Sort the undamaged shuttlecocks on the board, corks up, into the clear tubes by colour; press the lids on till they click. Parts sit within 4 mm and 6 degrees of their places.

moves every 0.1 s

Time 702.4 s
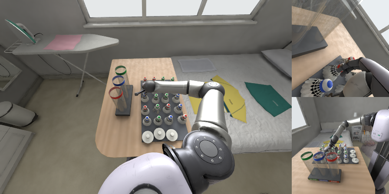C557 R499653360500600500478500598049t513509605i520570605m505570605r491534555e571585311 E479557

R498526499t500505500m500495500
R498525499t500505500i500495500m500495500
R500517500t500504500i500495500m500495500
Rt500504500i500495500m500495500
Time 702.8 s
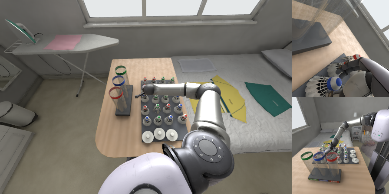C557 R499661360500600499478501598036t513515605i520563605m505564605r491534555e569588312 E479557

Rt500504500i500495500m500495500
Rt500504500i500495500m500495500
R499500499t500504500i500495500m500495500
Rt500504500i500495500m500495500
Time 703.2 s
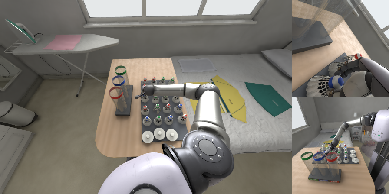C557 R499662360500600500478501598026t513519605i520557605m505558605r491534555e569588312 E479557

Rt500505500i500495500m500495500
R499497499t500505500i500494500m500495500
R499489499t500501500i500499500m500499500
R499477499500499500500t500503499i500499499r500500499
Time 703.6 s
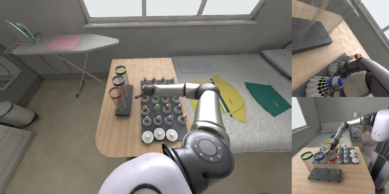C557 R498661360500600499478501598021t513520605i520553606m505554606r491534555e569588312 E479557

R497461499500497500500m500500499e510486498
R495447499500494500500r500500498e511481498
R493437499500492500500e511478498
R490431499500490500500
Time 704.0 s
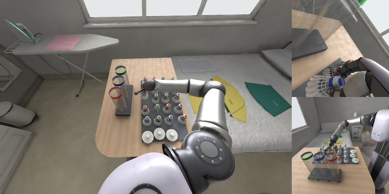C557 R497647361500600500474500596022t513521605i520554605m505555605r491534554e572583311 E479557

R488430498500489500500
R485429498500489500500
R482430498500489500500
R479431498500490500500e492478506
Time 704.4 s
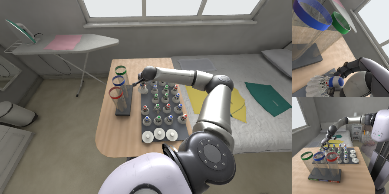C557 R493625360500600500463500593022t513521605i520554605m505555605r491534553e573574312 E479557

R475432498500490500500e486478508
R472434498500490500500e481479510
R467436497500489500500e475479512
R461440497500489500500
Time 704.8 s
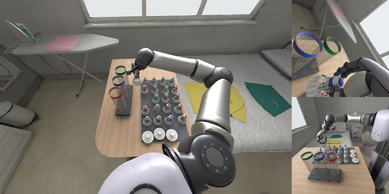C557 R485605360500600500453500588021t513521605i520554605m505555605r491534553e568568315 E479557

R452448496500490500500
R445459496500490500500
R441477496501491500500
R443493496501492500500
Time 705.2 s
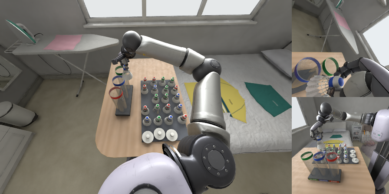C557 R470591359500600499443501582021t513521605i520554605m505555605r491534553e554562319 E479557

R452504497
R465510497
R478512498
R489511498
